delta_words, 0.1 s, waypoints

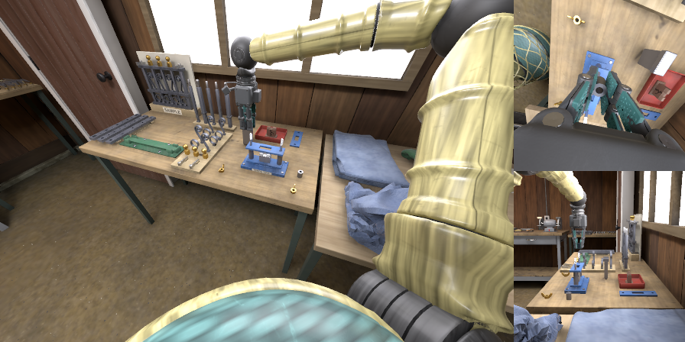R -36 315 619, 0 100 1, 33 -1 95, 17. Base. Head -21 42. Camera 513, 0 67 74, 100 0 0

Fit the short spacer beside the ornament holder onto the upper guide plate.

R right 7 down 6 near 1 tipaway 0 close 9 B500500500
